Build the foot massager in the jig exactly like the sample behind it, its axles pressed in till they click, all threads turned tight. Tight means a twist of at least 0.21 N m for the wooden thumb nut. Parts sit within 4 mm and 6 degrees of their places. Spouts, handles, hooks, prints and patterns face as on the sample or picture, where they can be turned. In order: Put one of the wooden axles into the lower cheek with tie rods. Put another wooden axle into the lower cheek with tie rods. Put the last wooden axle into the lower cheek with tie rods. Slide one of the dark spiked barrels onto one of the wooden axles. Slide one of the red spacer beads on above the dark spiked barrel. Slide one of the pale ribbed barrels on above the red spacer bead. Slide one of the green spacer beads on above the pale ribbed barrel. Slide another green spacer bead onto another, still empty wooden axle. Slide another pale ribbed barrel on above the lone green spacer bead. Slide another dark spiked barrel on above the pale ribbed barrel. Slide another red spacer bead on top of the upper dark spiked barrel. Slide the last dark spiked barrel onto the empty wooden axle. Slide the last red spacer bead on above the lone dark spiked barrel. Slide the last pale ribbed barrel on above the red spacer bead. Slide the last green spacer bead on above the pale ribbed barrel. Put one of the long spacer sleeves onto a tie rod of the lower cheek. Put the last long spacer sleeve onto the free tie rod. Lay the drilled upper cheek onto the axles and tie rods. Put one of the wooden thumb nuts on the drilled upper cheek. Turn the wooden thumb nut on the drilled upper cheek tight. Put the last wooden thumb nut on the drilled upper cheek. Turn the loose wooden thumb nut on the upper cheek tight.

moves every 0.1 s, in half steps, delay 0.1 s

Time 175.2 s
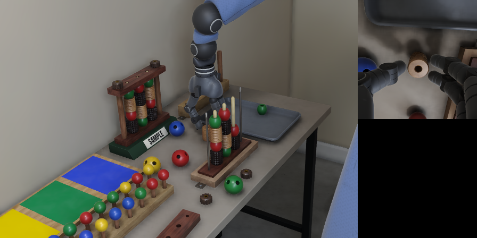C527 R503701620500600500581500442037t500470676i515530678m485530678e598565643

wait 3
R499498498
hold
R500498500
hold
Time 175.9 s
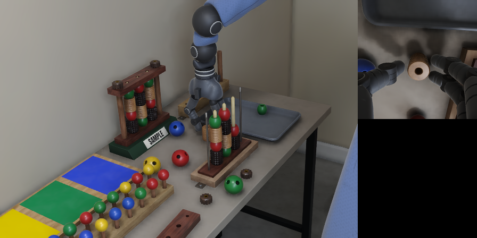C527 R502703620500600500581500442041t500468676i515531678m485531678e597566644

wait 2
Rt500504500i500496500m500495500
hold
Rt500504500i500496500
Rt500504500i500496500m500495500
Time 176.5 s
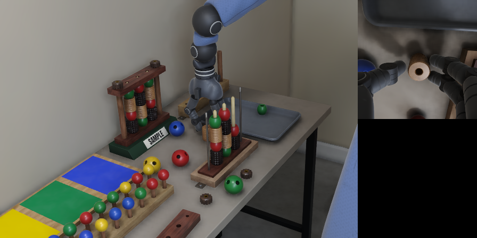C527 R503703620500600500581500442035t500471676i515528678m485528678e597566644

Rt500504500i500496500m500495500
Rt500504500i500496500m500495500
Rt500499500i500496500m500501500
Rt500501500i500499500m500499500
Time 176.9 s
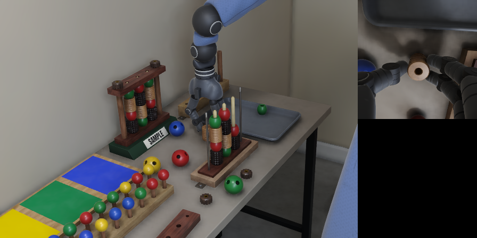C527 R503703620500600500581500442028t500474676i515524678m485524678e597566644

Rt500505498i500498499m500495498
Rt500508498i500497499m500494498
R501490498
R501476498i500496499
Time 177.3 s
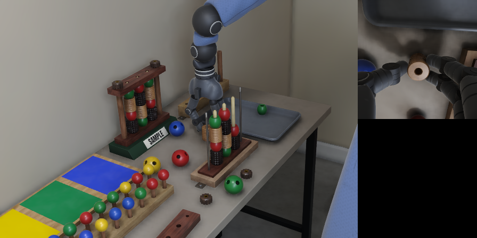C527 R503703620500600500581500442027t500474676i515524678m485523678e597566644

R501456496m500494499
R500436494e513468488
R504418491e519458485
R508404483e526450481
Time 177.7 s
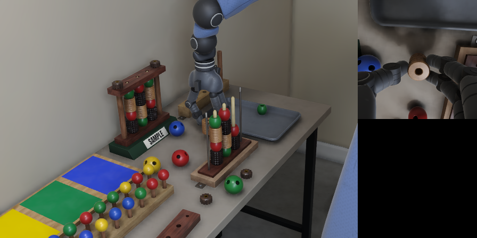C527 R503694620500600500581500442026t500475676i515523678m485524678e600561642

R515398478t500507498m500494498e530448480
R518396473t500508498i500495499m500493498e532448479
R519398468t500509497i500494498m500492497e531450477
R522398465e531452475
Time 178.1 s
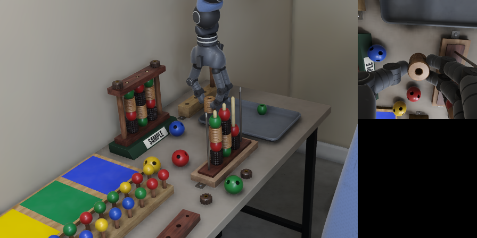C527 R505673616499600500581501442026t500475676i515523678m485523678e607549638

R525406460e533456477
R530420451e532462479
R537440443e529470484
R539462442e525482491
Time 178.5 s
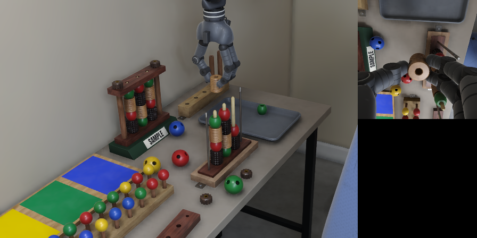C527 R511653607499600500581501442025t500475676i515523678m485523678e615538632

R535480445e520492497
R529494453e512498499
R522502465
R513506478
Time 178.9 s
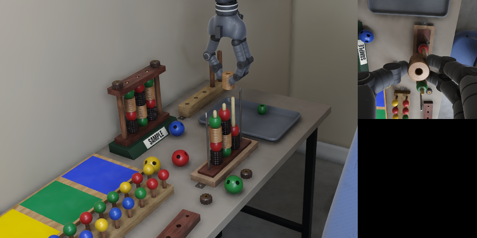C527 R518648596500600501581501441025t500475676i515523678m485523678e620535630

R507504488
hold
R501498496
hold
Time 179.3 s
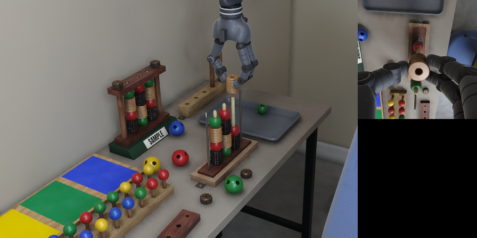C527 R521650594500600500581500442025t500475676i515523678m485523678e621535631

hold
R499506498
R499518498
R500524500
R499528498
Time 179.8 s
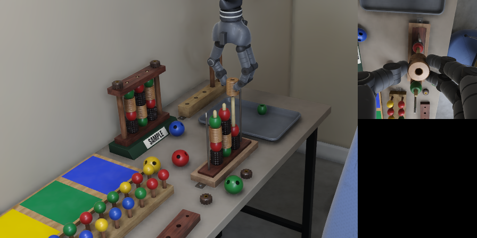C527 R520652594500600500581500442025t500475676i515523678m485523678e620536632

R499536498
R499546498e485524514
R501558498e481528515
R501566498
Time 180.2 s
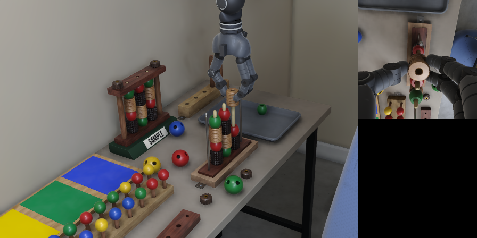C527 R520662594500600500581500442025t500475676i515523678m485523678e617540634

R499560498
R499548498
R501534498
R501522498
